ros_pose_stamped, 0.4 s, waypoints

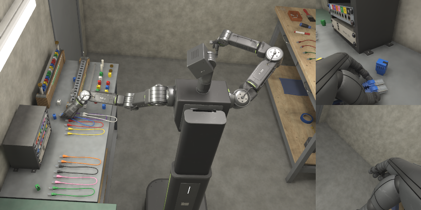R 545 -159 354, 0 0 -100, 100 0 0, 81, tips 13 -10 103, 18 89 104, 3 90 105, -11 90 102, -24 88 86. L 262 779 16, 21 61 -76, 95 -32 0, 13, tips 13 -21 104, 13 -56 106, 5 -38 52, -9 -36 47, -18 -35 43. Base. Camera -1159 343 1588, 70 -7 -71, -2 -100 8
right_pose: {position: {x: 0.5449, y: -0.1592, z: 0.3536}, orientation: {x: -0.708, y: -0.707, z: 0.001, w: 0.000}}
right_gripper: {position: 0.0806}
right_thumb: {thumb_x: 0.0125, thumb_y: -0.0103, thumb_z: 0.1033}
right_index: {index_x: 0.0178, index_y: 0.0890, index_z: 0.1043}
right_middle: {middle_x: 0.0033, middle_y: 0.0896, middle_z: 0.1053}
right_ring: {ring_x: -0.0106, ring_y: 0.0899, ring_z: 0.1022}
right_little: {little_x: -0.0237, little_y: 0.0878, little_z: 0.0858}
left_pose: {position: {x: 0.2621, y: 0.7790, z: 0.0163}, orientation: {x: -0.762, y: -0.548, z: -0.280, w: 0.202}}
left_gripper: {position: 0.0130}
left_thumb: {thumb_x: 0.0129, thumb_y: -0.0212, thumb_z: 0.1043}
left_index: {index_x: 0.0134, index_y: -0.0557, index_z: 0.1058}
left_middle: {middle_x: 0.0055, middle_y: -0.0379, middle_z: 0.0524}
left_ring: {ring_x: -0.0088, ring_y: -0.0358, ring_z: 0.0472}
left_little: {little_x: -0.0183, little_y: -0.0349, little_z: 0.0425}
base: {forward: 0.0000, left: 0.0000, turn_left: 0.000}

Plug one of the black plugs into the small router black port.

right_pose: {position: {x: 0.5448, y: -0.1592, z: 0.3536}, orientation: {x: -0.708, y: -0.706, z: 0.000, w: 0.000}}
left_pose: {position: {x: 0.2617, y: 0.7801, z: 0.0127}, orientation: {x: -0.764, y: -0.546, z: -0.279, w: 0.201}}
left_gripper: {position: 0.0177}
left_thumb: {thumb_x: 0.0129, thumb_y: -0.0173, thumb_z: 0.1045}
left_index: {index_x: 0.0130, index_y: -0.0588, index_z: 0.1057}
left_ring: {ring_x: -0.0090, ring_y: -0.0360, ring_z: 0.0472}
left_little: {little_x: -0.0177, little_y: -0.0342, little_z: 0.0431}
